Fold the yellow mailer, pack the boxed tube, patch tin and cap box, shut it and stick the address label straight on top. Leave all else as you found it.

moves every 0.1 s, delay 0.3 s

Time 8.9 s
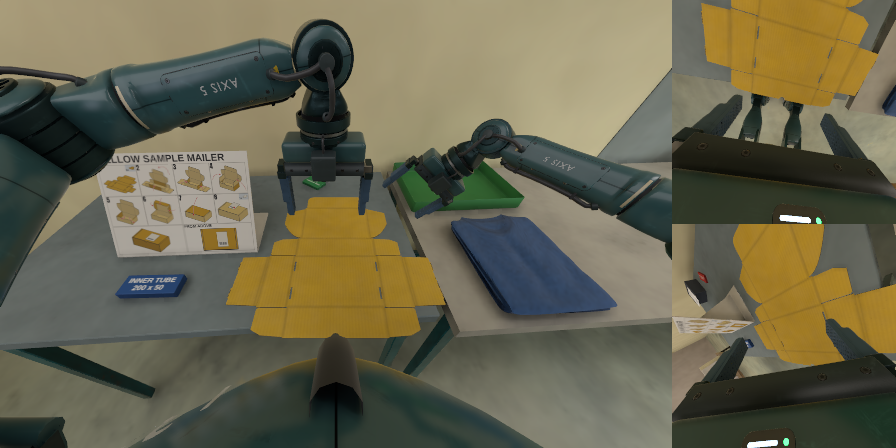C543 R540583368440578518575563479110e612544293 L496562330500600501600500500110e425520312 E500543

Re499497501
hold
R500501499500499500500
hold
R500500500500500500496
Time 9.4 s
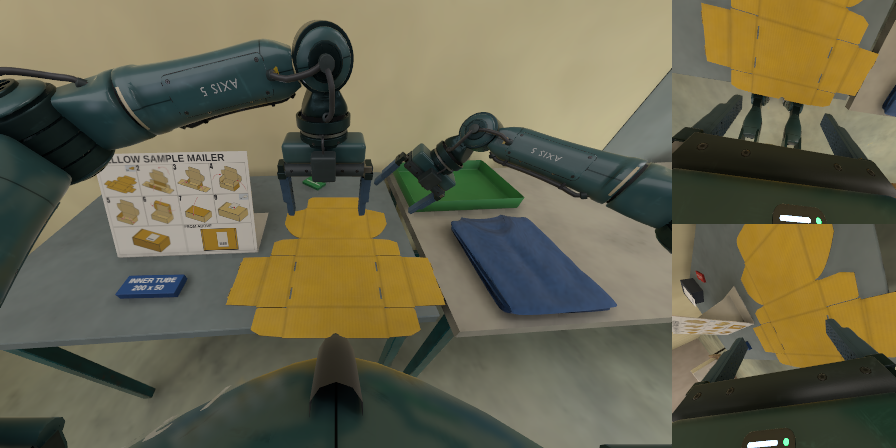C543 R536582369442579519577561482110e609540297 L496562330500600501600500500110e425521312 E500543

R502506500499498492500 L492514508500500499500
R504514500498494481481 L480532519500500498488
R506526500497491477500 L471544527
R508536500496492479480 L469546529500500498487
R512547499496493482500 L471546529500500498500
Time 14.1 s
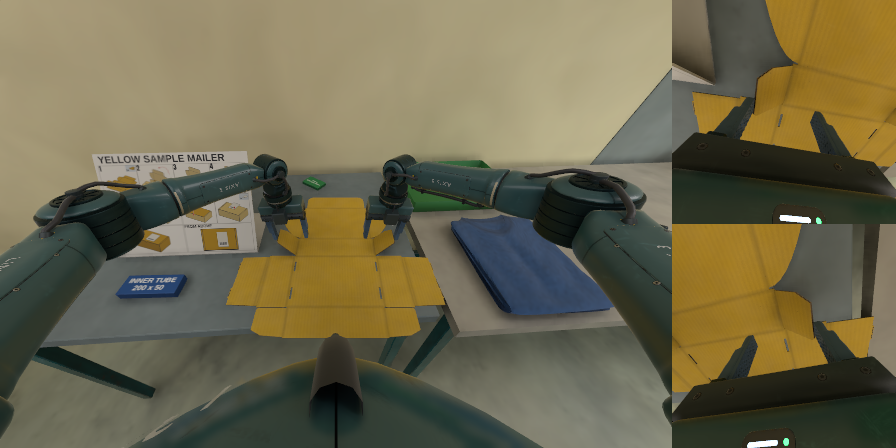C543 R534619369491600500600509500080e582546311 L465618368509600500600491500080e417551310 E500543

R494517501500500508500 L506517501500500493500
R485497500 L516496500500500496500
R483483500500500501494 L517483499500500498494
R478476501500500500500 L521476500
R472477500500500501490 L528478499500500500493e511488508
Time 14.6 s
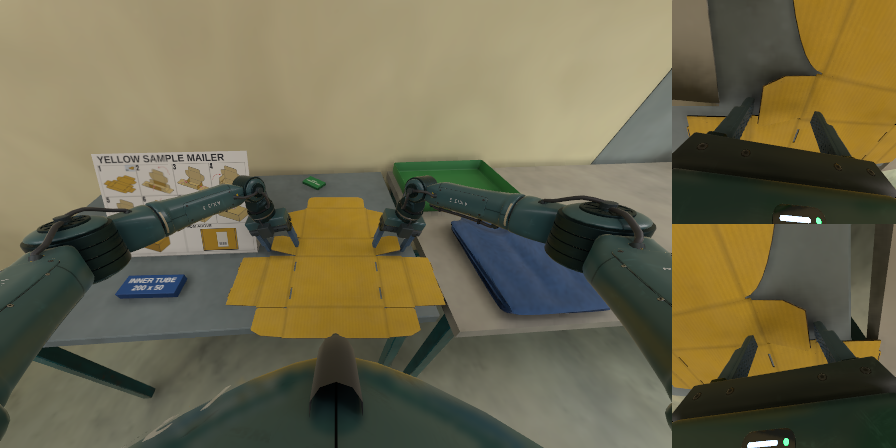C543 R540630369476597500597524500080e589554307 L460630368523597500597477500080e411559305 E500543

R467483499 L534483500500500499500e516491509
R465490499500500503490 L536489500500500496489e517496508
R464499500500500513500 L536500500500500487500
R467508501500500523492 L533510500500500478491
R475520500500500525500 L524520500500500476500
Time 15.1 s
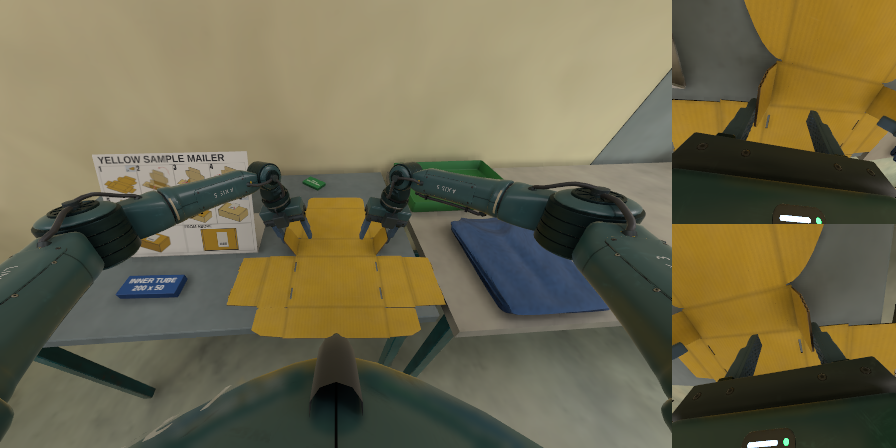C543 R524620369475597500597525500058e583550311 L475619369526596500596474500059e417554309 E500543

R483525500500500521500 L516525500500500479500
R492519500500500512500 L508519500500499487500
R499505500500500502510 L501505500500499497511
R508488500500500488500 L491486500500500512500
R519475500500500476519 L480474500500501525520
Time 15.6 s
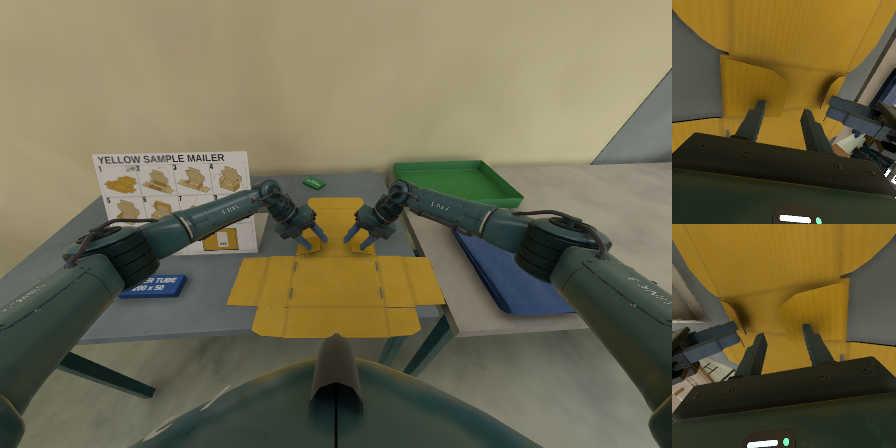C543 R513627369444583500583556500050e582562308 L486627368556583500583444500050e418565306 E500543

R531477499501500469500 L470476500500500532500
R536490495500500468507 L465490495500500532526
R535501478500500476500e511477500 L465501478500500523500
R531505458500500486500 L468506458500500513513
R527508444500500494500 L473508445500500506500
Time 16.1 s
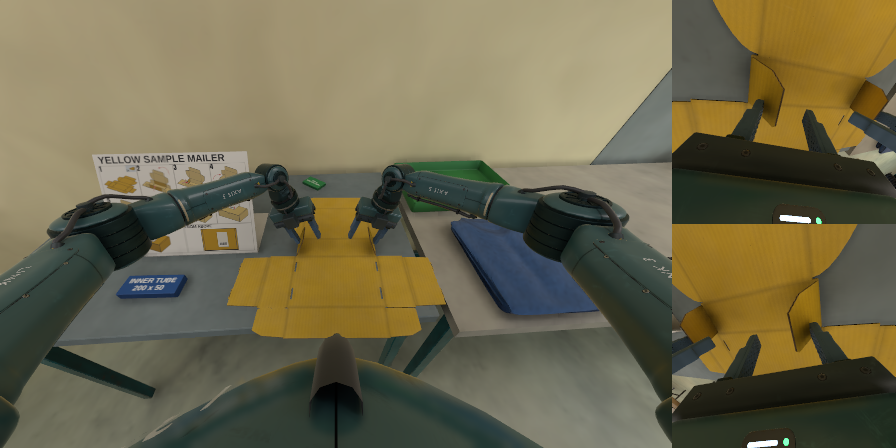C543 R524620368479598500598521500075e581549311 L475619368521598500598479500064e418553310 E500543

R522510441500500498503 L479509441500500503500
R520512440 L481512441
R518512439 L481513440500500500503
R518512439 L481512440
R517514443e527502476 L483513444
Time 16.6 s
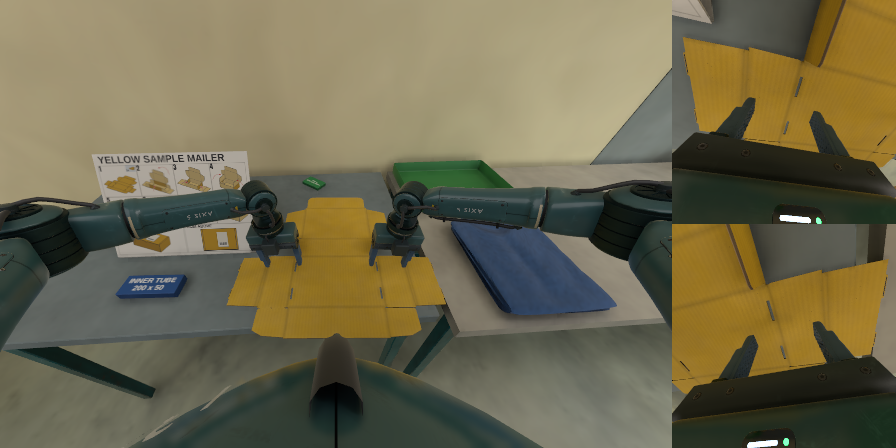C543 R537624341492600501600508500078e601545302 L462623341508600501600492500077e398552300 E500543

R510520462 L490520462
R503524482 L497524482
R500518496 L500517495
L500507499
hold
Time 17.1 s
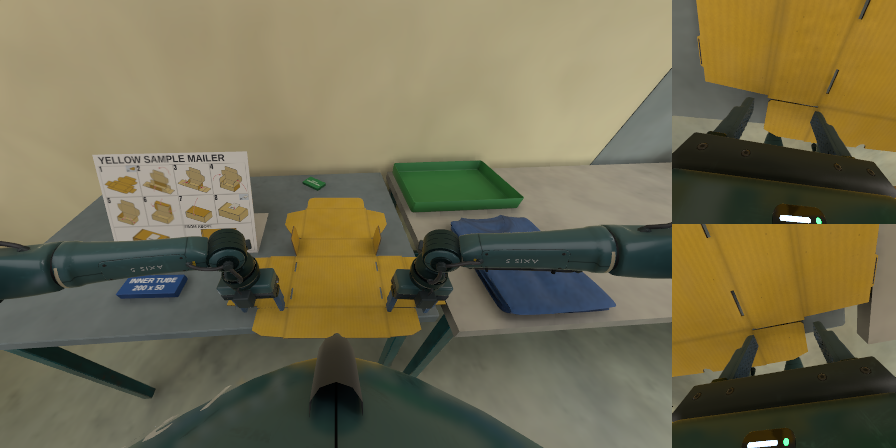C543 R543632318491600500600509500078e612547293 L456631318509600501600491500080e386554289 E500543

R500505500500500501503
R500505500500500501503
hold
hold
hold
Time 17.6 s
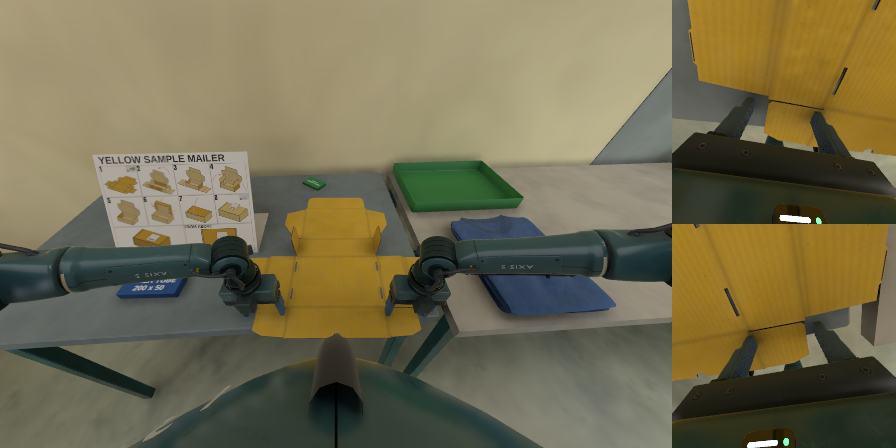C543 R543634318492600501600508500080e611548294 L456633318508600501600492500080e387555289 E500543

hold
R497503499 L504503499
R493502499 L507502498
R490501499 L510501498
R488501499499500502497 L512501497
R491500500500500502500 L512501498
R494498500 L511501499
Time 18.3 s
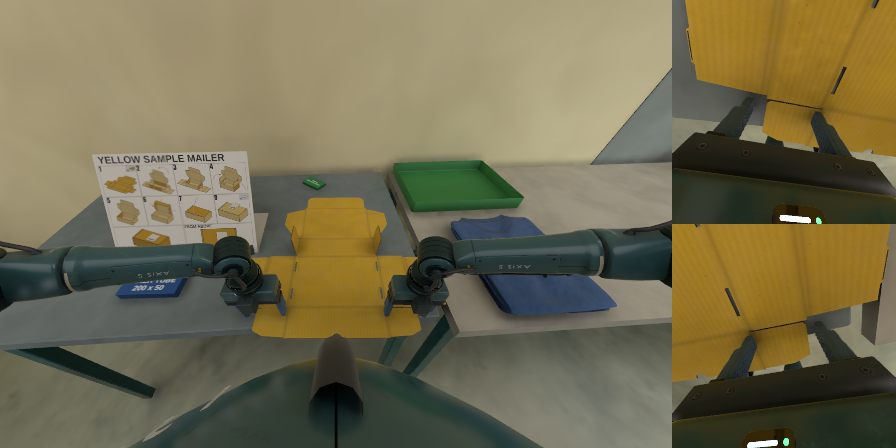C543 R541633317493600500600507500081e610548295 L457633317507600500600493500081e388556290 E500543

R496494501 L508500500
R496489501 L508498500
R494485501 L508493500
R491483500 L508488500500500498500
R486480500 L509484500
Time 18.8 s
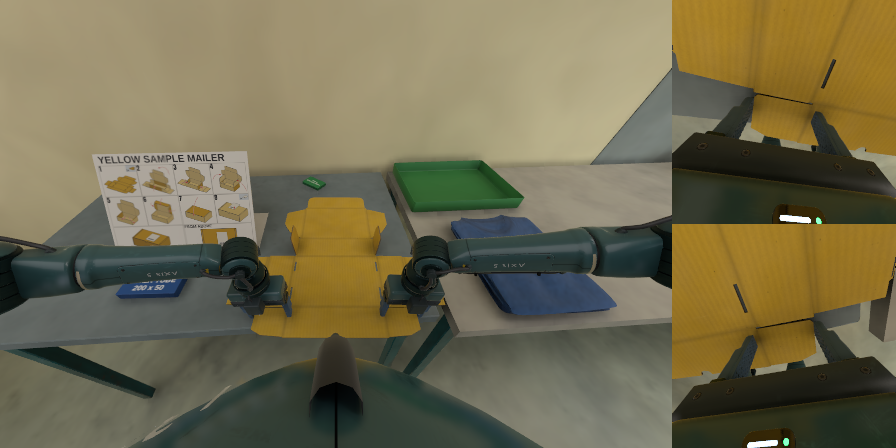C543 R539632317493600500600507500080e609549296 L460633317507600500600493500082e390556291 E500543

R482477500 L511483501
R478479500 L515480500
R480484500 L519478500e508491510
R496491500500499505500 L523479500
R516501500499499507500 L522484500
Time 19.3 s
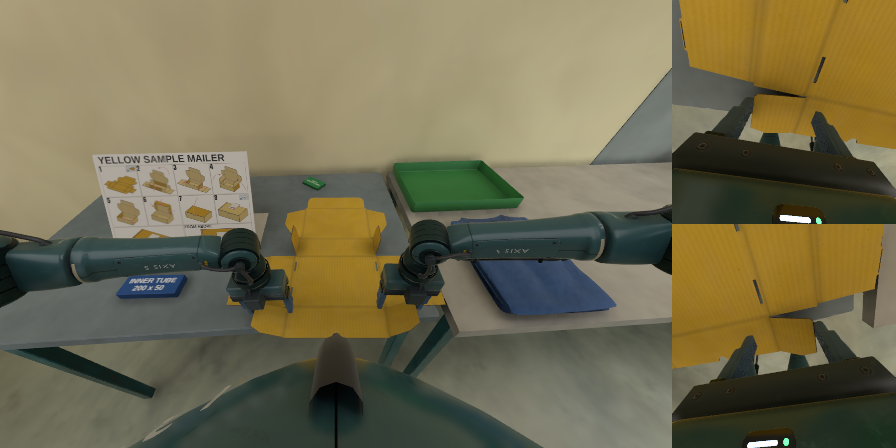C543 R536622318494600500600506500081e608545297 L462627317506600500600494501082e390555292 E500543

R527521500499500510500e529506472 L504489501500500495500
R525537500500500511500 L481497501500500494500
R510532500500500509500 L469518500500500492500
R494517500500500507500 L473537500500500491500
R485497500 L489534501500500491500
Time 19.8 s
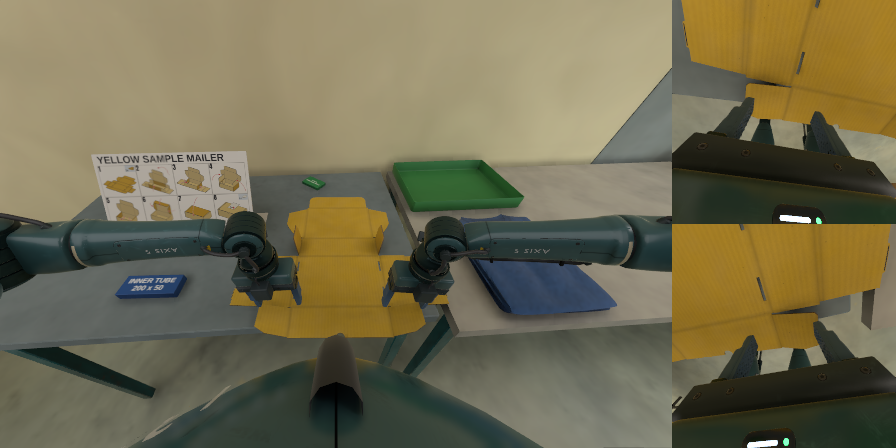C543 R541626317483598500598517500079e615546290 L465618317511599500599489501080e389550293 E500543

R483483500501500502494 L506518501500500493497
R479476500 L515497500500500496497
R474478500500500500491 L518483499500500498496
R468483501500500501500 L522476500
R464489500500500504489 L527477500500500500494
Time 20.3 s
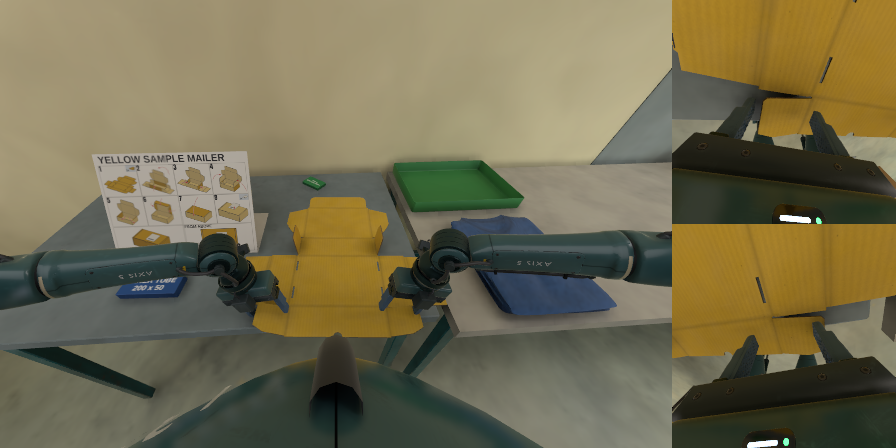C543 R536626317476597500597524501073e615547290 L461630317523597500597477501077e384555285 E500543

R464500500499500513500 L532482501500500499500
R467510499499500522491 L536489500500500496490
R476520500500500524500e509523487 L536499500500500487500
R484525500500500521500 L533509500500500479492e497515493
R492518500500500513500 L523520501500500476500
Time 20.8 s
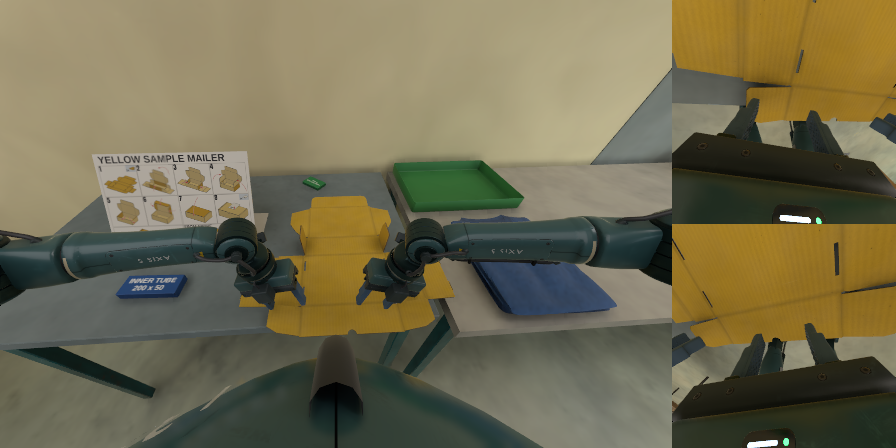C543 R517621317460592499592540500050e608550296 L476619317527596500596473501058e392554294 E500543

R499505500501500503510 L516525501501500479500
R509486500501500490500 L508519500501499487500
R519473500500500478512 L500505500500499497510
R527477501501500471500 L491486500500500510500
R532490504501500470507 L482473500500501522516
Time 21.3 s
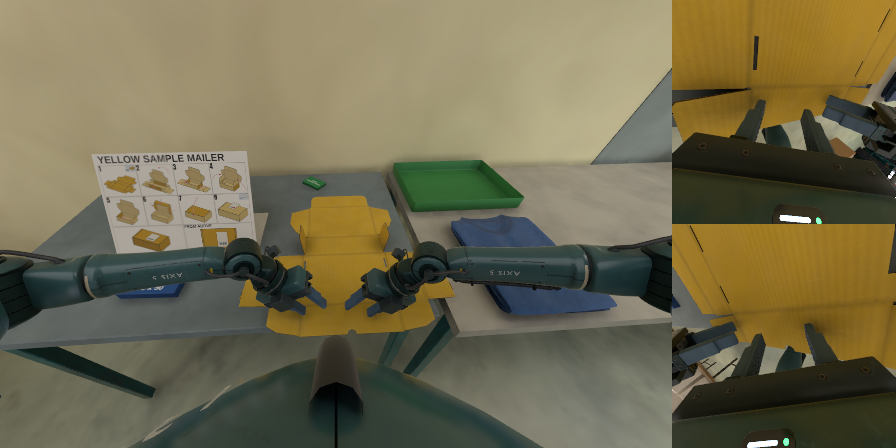C543 R514626317448585499585552501060e610554293 L488627317556583500583444501050e390563288 E500543

R535499518500500476500 L474477500500500529500
R536504532499501484500 L468490503500500530506
R540508535499500491500 L466500517500500524500
R546510531500500496504 L465504531499500516500
R550511528 L459508535499500509500
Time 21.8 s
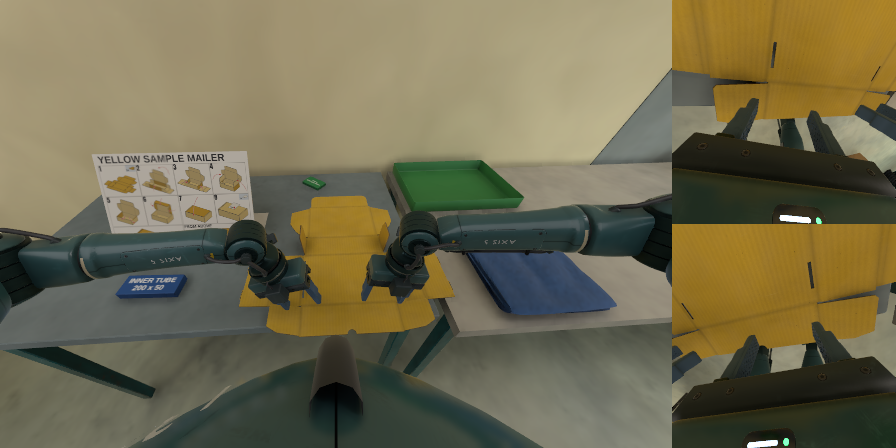C543 R528620322486599500599514501075e604545300 L480619317529596500596471501073e392556294 E500543

R551512525500500500500e519499483 L453511531500500504504
R552513523e515499486 L449512527
R548514522 L448512525e481495483
R531519514 L448513524500500500500
R511522506 L452514522
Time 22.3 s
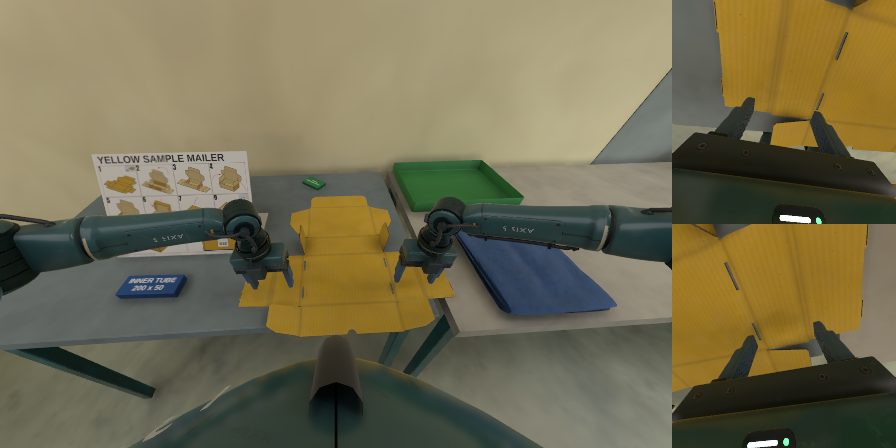C543 R553626337491600500600509501079e611544294 L458623332509600500600491501079e392551295 E500543

R500516501 L469520513
L488522506
L499516502
R499506500 L501507501
hold
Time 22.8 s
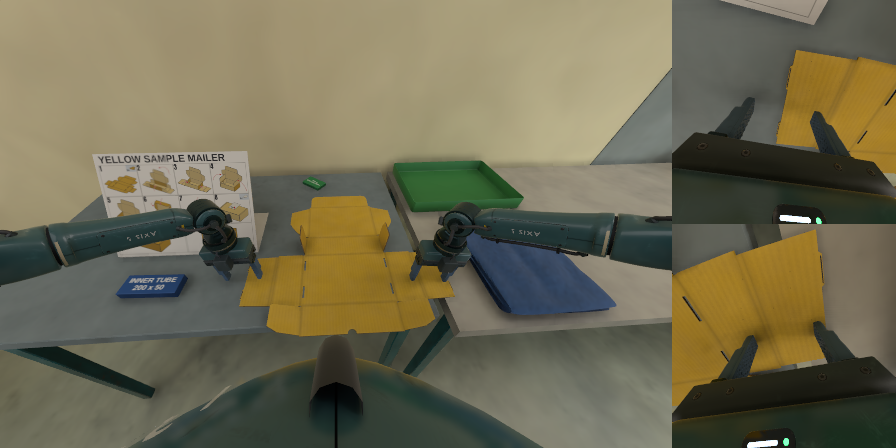C543 R564633343493600500600507501079e613546293 L437631342509600500600491500079e386551289 E500543

hold
hold
R492492484500497504500 L513490487500497497500
R485479466499495507500 L526479474500495495500
R479476452500496508500 L537477463500496495500
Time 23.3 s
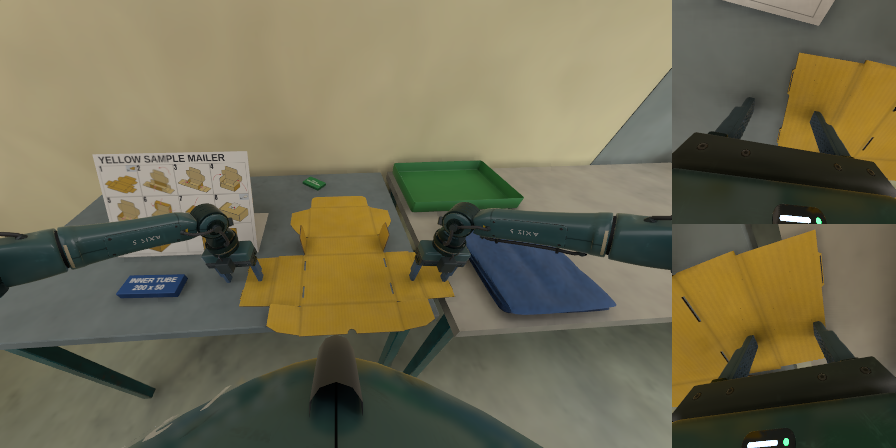C543 R564633343493600500600507501079e613546293 L436633342508600500600492501078e386553289 E500543

R478482449500498506500 L542486458500499496500
R484492466500500504500 L545492458500500496500
R492499487 L544496461500500496500
R495512498499500503500 L532508475500500496500
R491522500499500504500 L519520490500500495500
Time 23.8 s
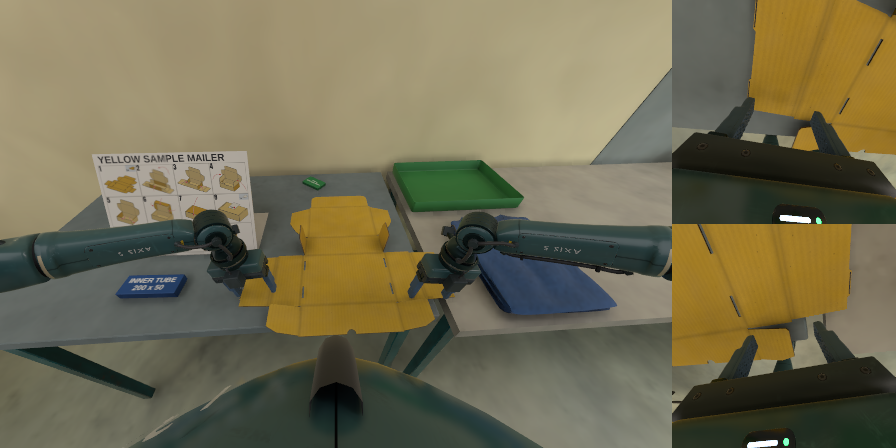C543 R555625323484599499599516506079e620543284 L452625326515599501599485505079e384551286 E500543

R485518499499500505500 L516518499500500495500
R479505499500500504500 L520506501500500495500
R480491499500500503500 L520491502
R481481499500500501494 L519481501500500499495e510494512
R478476499 L523476501e513490516
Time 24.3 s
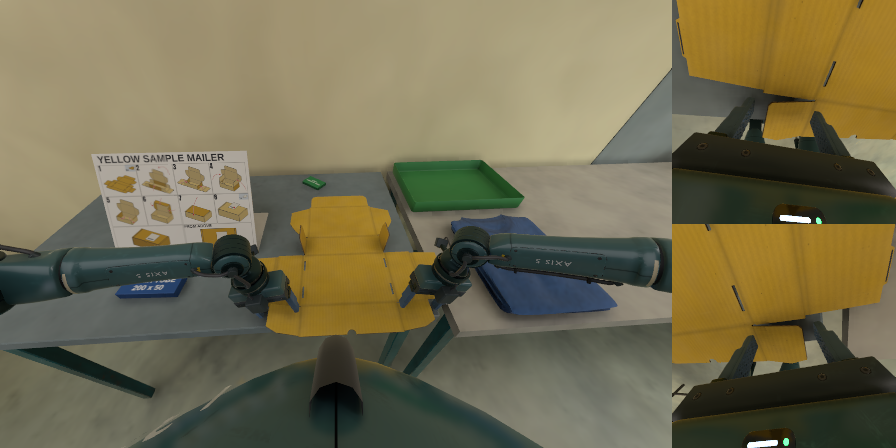C543 R550631322478597498597522505079e620547284 L467630317522597501597478505079e388557289 E500543

R471477499500499501488 L529477501500501499491
R465483498500499502500 L534483502500501498500
R463490498500500504489 L536490502500500496489
R463501498499500513500e491508508 L536500502500500487500
R466511498498500522491e503516495 L533509502501500478491
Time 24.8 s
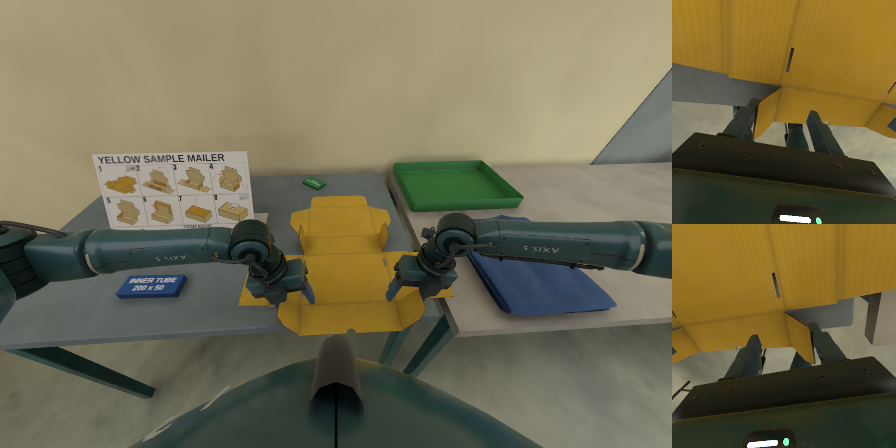C543 R538621321476597498597524505068e616545289 L479620318524597501597476505068e394555296 E500543

R475520498499500525500 L524519502502500476500
R483524499499500522500 L516524502502499479500
R491519499499500513500 L508519501501499487500
R498505500500500503510 L501506500500500497510
R508488500501500490500 L492489499499501510500
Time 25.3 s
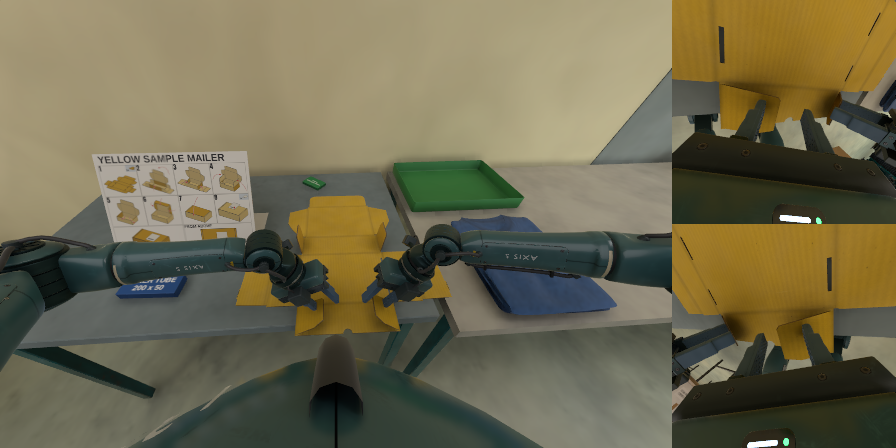C543 R522625320449586497586551505050e613551291 L495624319551586502586449504050e398562296 E500543

R518475501501500478518 L482477498498500522516
R528477503502500471500 L473477498499500529500
R533489505502500470507 L468489500499500530507
R534499520502500476500 L465499515499500524500
R533503534501500484500e489488511 L463504530499500517500
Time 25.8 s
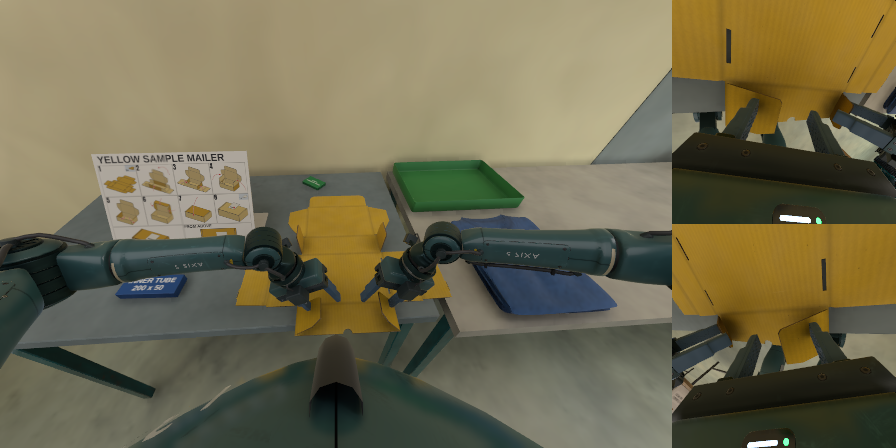C543 R525621320461592498592539505068e613550291 L491621318540592502592460505068e398561296 E500543

R538507538500501491500 L457507534499500509500
R544509534500500496503 L452510530499500504503
R550511529500500499500 L447511525
R550512527 L447512522
R550513526 L447513521e478497481
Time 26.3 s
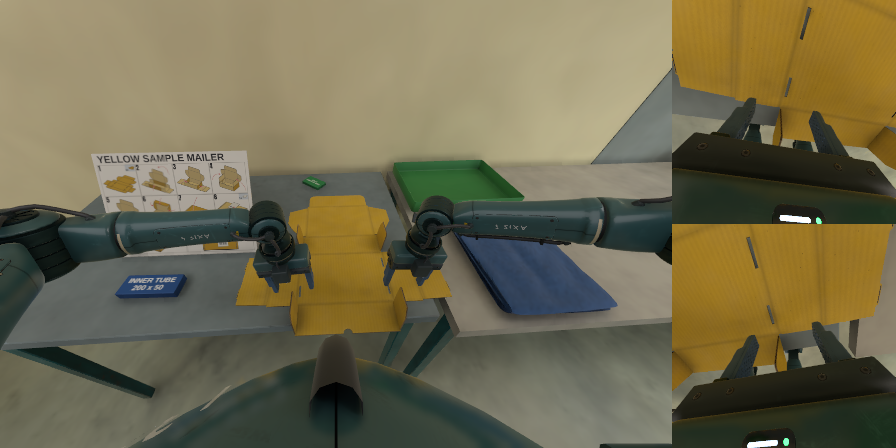C543 R547622335491600499599509505078e610542296 L469622331509600500599491505078e398552299 E500543

R547514525500500500500 L451515519e484498485
R530519516 L468520512e493504492
R511522506 L488523505e500508498
R500516501 L499515501
R500506500
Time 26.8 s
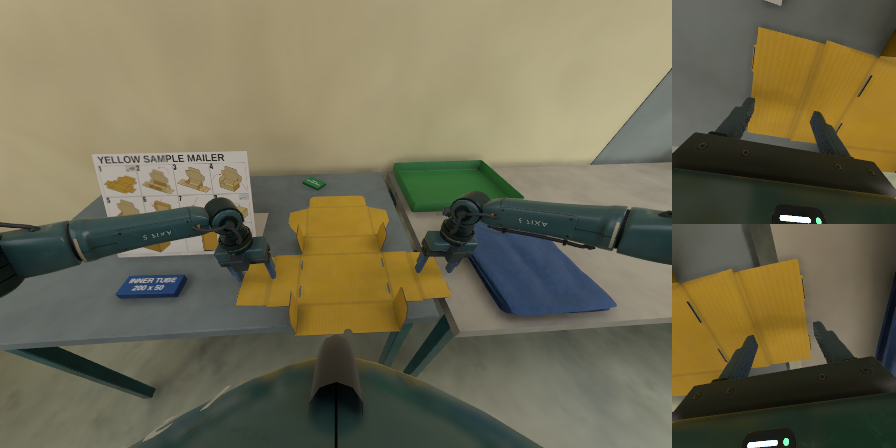C543 R570629347491600499599509505078e614545291 L445629340509600500599491505078e389552292 E500543

L500504500
hold
L500504500500500499503
R500504500500500501503 L500504500500500499503
R500504500500500501503
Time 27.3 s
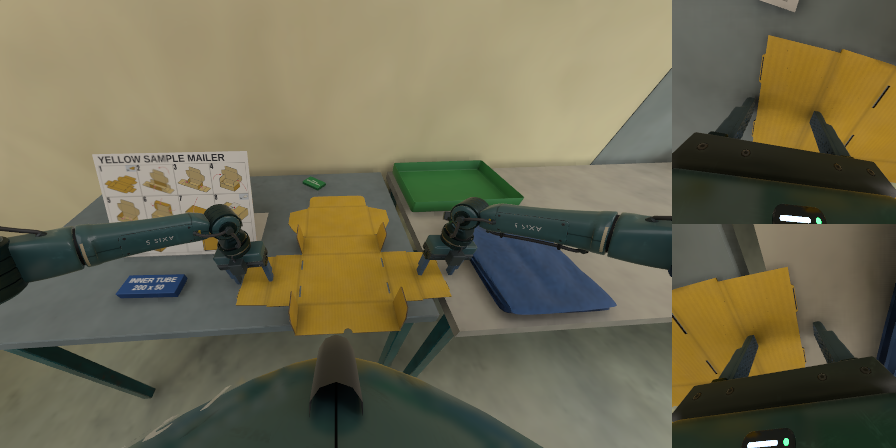C543 R570633348492600500600508505078e613547292 L444633341508600501600492505078e389554292 E500543

hold
hold
L499504500
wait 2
R497503500 L500502502
R493503500 L501501504
R490502500 L501501504500501499500
R486501500499500501497 L502501503500501499500
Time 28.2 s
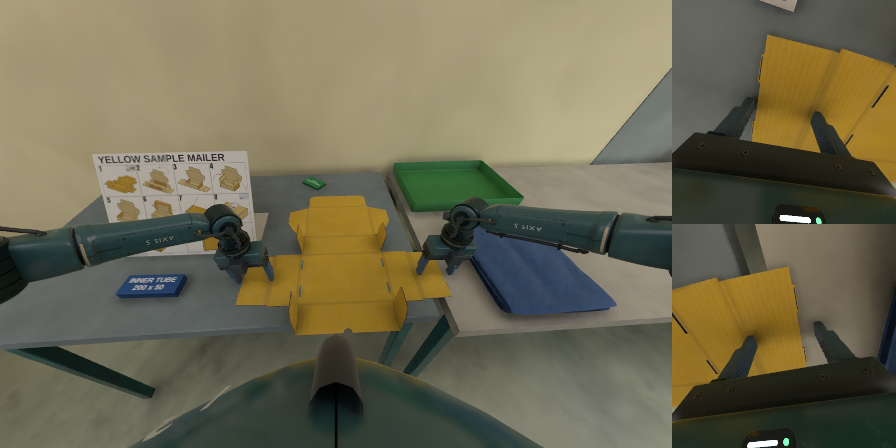C543 R570633348492600500600508505080e613547292 L444633341508600501600492505080e389554292 E500543

R486501500499500502497 L505501502
R488501500 L508501502
R492500500 L508500501
R494498499 L506498500
R493494499 L506493500500501498497
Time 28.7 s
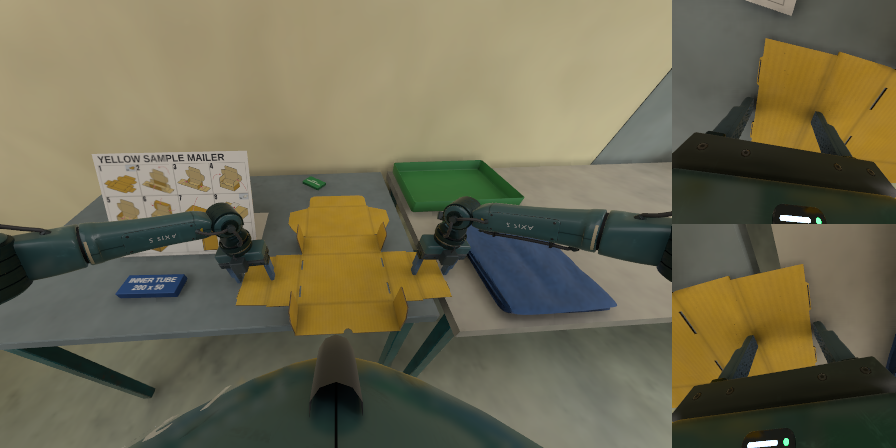C543 R566633348493600499600507505079e611547294 L445633342508600500600492505081e390554293 E500543

R492488499 L507488500
R490484500 L509484500
R488483500 L512483500
R485481499 L516480500
R481478499 L520477500
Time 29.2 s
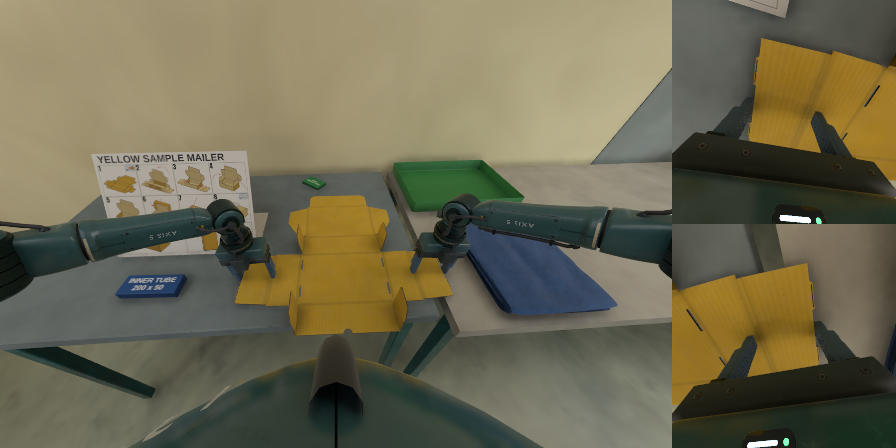C543 R565630348493600499600507504081e611546294 L445630342507600500600493505081e390553293 E500543

R477479498 L524478500
R479483498 L521483500
R500490499500499504500e505494496 L500490499500500496500
R524498501500499506500e516497484 L476498499500500494500
R535511501500500508500 L463512498501500492500
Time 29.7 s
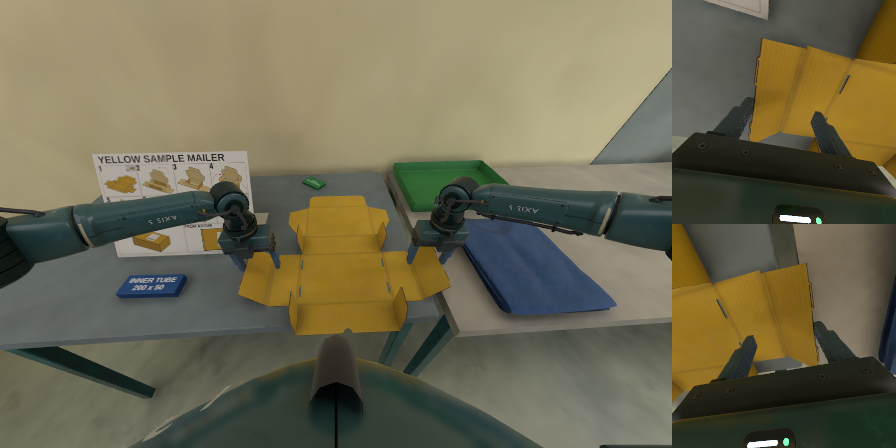C543 R560620348494600499600507504080e611542295 L451619343507600500600493505081e392549295 E500543

R532525501500500508500 L467525498501500492500
R516532500499500507500 L484532499500500493500
R499528501500500506500 L501527501500500495500
R486517500500500505500 L514516501500500495500
R479505499500500504500 L521505501500500496500
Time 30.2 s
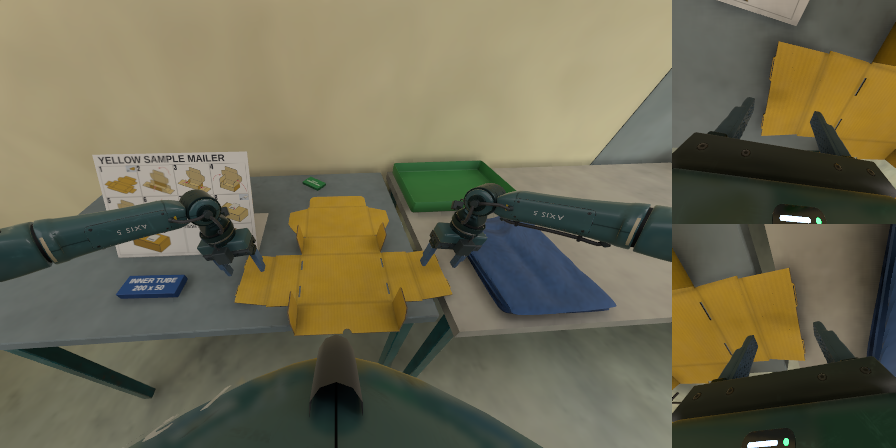C543 R571625348483599499598517505079e616544289 L439625342517599501598483505079e384550287 E500543

R476492499 L525493501501500497500
R474487498 L527486501
R464491498500500499500 L536491501500500501500
R452503497500499499497 L548502501500501501500
R458514498500500497500e477503521 L542513502500500503500e528506524
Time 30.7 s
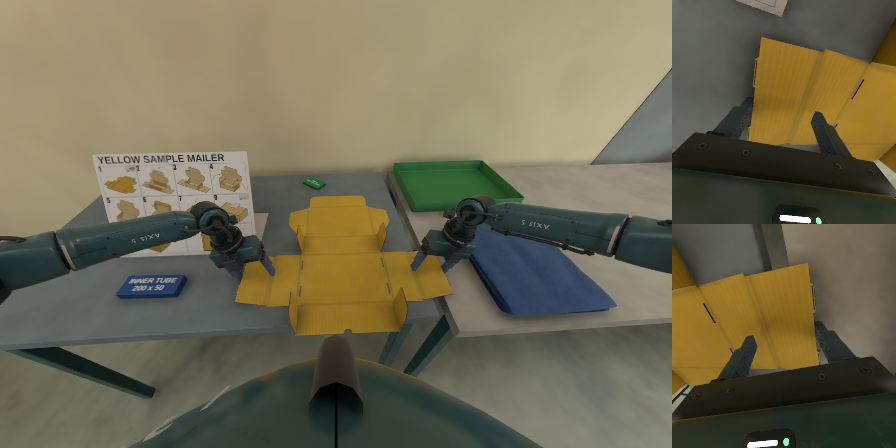C543 R564629348478598499597522504082e614548290 L446629342523597501597477505082e386554288 E500543

R468511498500500497500 L533511501500500503500
R478500499 L523503500
R479491499500499502500 L516501498
R486482500 L510485500
R487476499 L512475500
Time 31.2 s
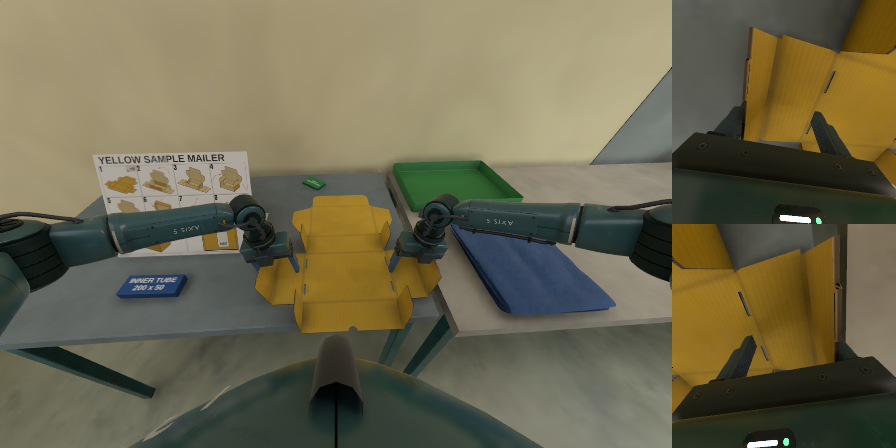C543 R547630347484599499599516504082e606547299 L464628343516599501599484505081e396554299 E500543

R485474499 L515474500
R482475499 L518476500
R478478499 L523478501
R481482499 L519482501
R507492501500500502500 L493493500500500498500
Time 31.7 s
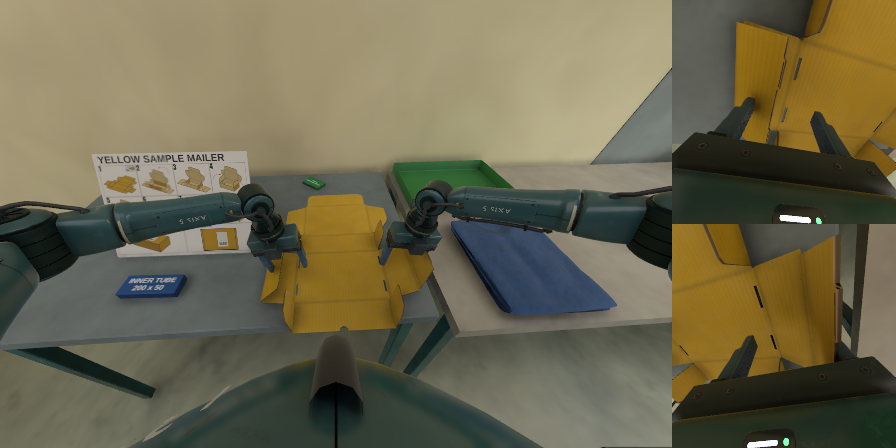C543 R541620347483599499598517504080e604544300 L469620343517599501598483505080e400552301 E500543

R539501502500500503500 L460502499500500497500
R556499501 L444498497500500497500
R554491496500500501500e530492473 L447486498500500499503
R536491477 L471468499500500503500e485482489
R518497456500500499500 L499457500499500507510e504476507
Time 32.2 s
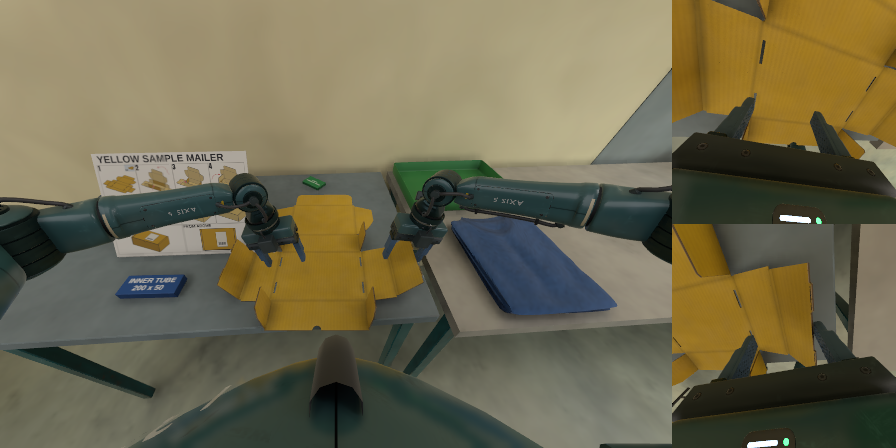C543 R546615347480598499598520505080e607542298 L465615343520598501598480505079e397550300 E500543

R507502444500500497500 L529464503499500509500e527479526
R502505442499500496483 L547484504499500509508
R499506449500500496500 L555501506500500507500
R498508457500500495470 L553515505500500506505
R498509465500500495500 L548528505500500504500
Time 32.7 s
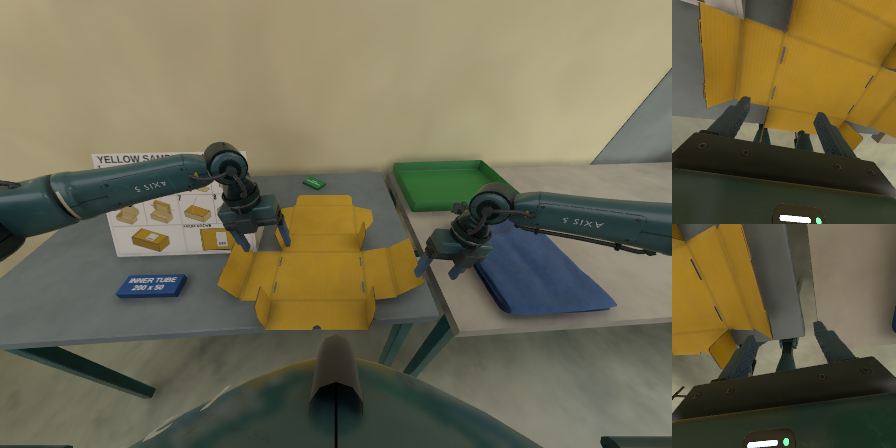C543 R559613329482598500598518505080e622538283 L462599343512599500599488505094e393542297 E500543

R497509472499500495472 L542539504500500503505
R494510476500500496500 L538545504500500503500
R490510479500500496474 L536547504
R480511485500500495500 L531547503500500501500
R470512492500500495477 L524546502
